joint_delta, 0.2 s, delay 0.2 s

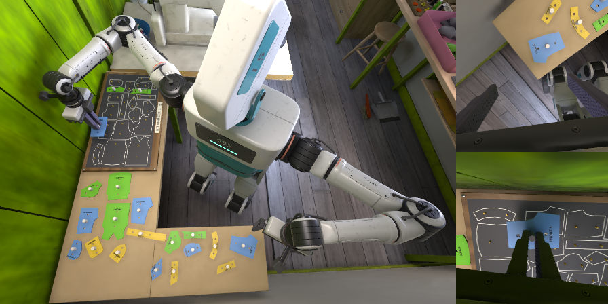R joints 80 117 -79 115 -85 90 -114, 226 -554 113, 0 0 -100, -92 -38 0, 12. L joints 142 70 -121 134 -66 93 -121, 300 279 200, 0 0 -100, 0 -100 0, 128. Torso joints 303. Base. Camera 426 100 958, -39 -12 -91, -46 88 9

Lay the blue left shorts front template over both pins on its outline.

R505531398491462413501497 L498501499501497498500500 T501 B500500500
